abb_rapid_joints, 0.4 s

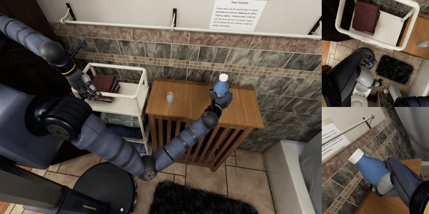R joints -10 38 54 86 72 -36 40, 450 -715 194, 94 24 -25, 26 -96 7, 27, tips 18 21 121, 25 66 122, 5 61 123, -11 69 120, -26 86 109. L joints 106 0 -88 115 -84 71 -9, 276 -182 256, -32 -69 -64, -50 -45 74, 56, tips 16 -12 124, 21 -82 125, 4 -83 125, -13 -83 122, -28 -85 109. Torso joints 829. Camera -136 -538 766, 60 12 -79, 17 -99 -2
T_ROB_R: MoveAbsJ [-10.2,37.7,54.1,86.3,72.2,-36.0,39.6], vmax, fine, tool0;
T_ROB_R: g_MoveTo 27.5;
T_ROB_R: Set_thumb [17.7,21.0,121.0];
T_ROB_R: Set_index [25.0,65.7,122.2];
T_ROB_R: Set_middle [5.4,61.2,123.2];
T_ROB_R: Set_ring [-11.2,69.0,120.4];
T_ROB_R: Set_little [-25.8,86.0,109.2];
T_ROB_L: MoveAbsJ [106.4,-0.2,-87.6,115.0,-83.8,71.5,-9.2], vmax, fine, tool0;
T_ROB_L: g_MoveTo 55.9;
T_ROB_L: Set_thumb [15.6,-11.5,124.1];
T_ROB_L: Set_index [21.1,-82.1,124.9];
T_ROB_L: Set_middle [3.9,-82.7,124.9];
T_ROB_L: Set_ring [-12.7,-82.9,121.9];
T_ROB_L: Set_little [-27.6,-84.9,109.4];
Set_torso [829.5];

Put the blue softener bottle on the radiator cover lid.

T_ROB_R: MoveAbsJ [2.4,32.7,51.6,79.5,47.0,-27.4,53.8], vmax, fine, tool0;
T_ROB_R: g_MoveTo 12.3;
T_ROB_R: Set_thumb [24.0,67.1,102.9];
T_ROB_R: Set_index [19.5,37.8,112.4];
T_ROB_R: Set_middle [5.3,57.7,121.5];
T_ROB_R: Set_ring [-11.2,62.4,117.9];
T_ROB_R: Set_little [-24.8,82.0,110.2];
T_ROB_L: MoveAbsJ [106.4,-0.1,-87.6,115.1,-83.8,71.5,-9.2], vmax, fine, tool0;
T_ROB_L: Set_thumb [15.8,-11.5,124.0];
T_ROB_L: Set_index [21.2,-81.9,124.8];
T_ROB_L: Set_middle [3.8,-82.7,124.9];
T_ROB_L: Set_ring [-12.7,-83.1,121.9];
T_ROB_L: Set_little [-27.5,-84.9,109.4];
